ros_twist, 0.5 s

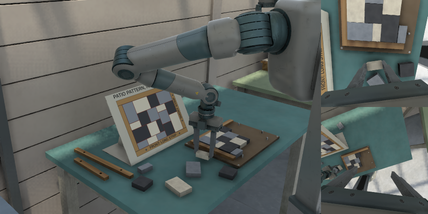R 498 -157 1359, 0 0 -100, 0 -100 0, 128. L 317 240 921, 0 0 -100, -78 -63 0, 56. Base. Camera -786 847 1628, 87 -32 -38, -35 -94 1

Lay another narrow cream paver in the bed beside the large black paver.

right_twist: {linear: {x: -0.001, y: 0.000, z: 0.000}, angular: {x: 0.00, y: 0.00, z: 0.00}}
right_gripper: {position: 0.128}
left_twist: {linear: {x: 0.003, y: -0.093, z: 0.053}, angular: {x: 0.01, y: 0.00, z: 0.73}}
left_gripper: {position: 0.046}
cmd_vel: {linear: {x: 0.000, y: 0.000}, angular: {z: 0.000}}
